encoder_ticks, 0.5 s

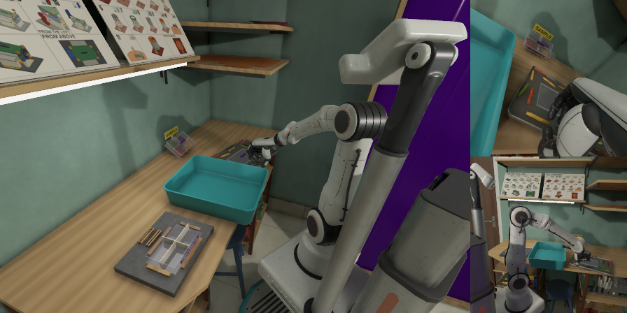R joints 27 -3 126 49 36 -90, 571 -123 35, 15 3 -99, 97 17 16, 3, tips 24 49 154, 26 85 157, 9 61 105, -14 57 94, -30 55 85. Torso joints 316. Base. Camera -177 585 652, 69 -52 -49, -58 -81 4
2354,2014,3481,2607,2453,1020,3,24,49,154,26,85,157,9,61,105,-14,57,94,-30,55,85,316,0,0,2048

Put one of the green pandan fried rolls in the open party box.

2359,2033,3426,2531,2470,1130,3,24,49,154,26,84,157,9,62,105,-14,57,94,-30,56,85,316,0,0,2048
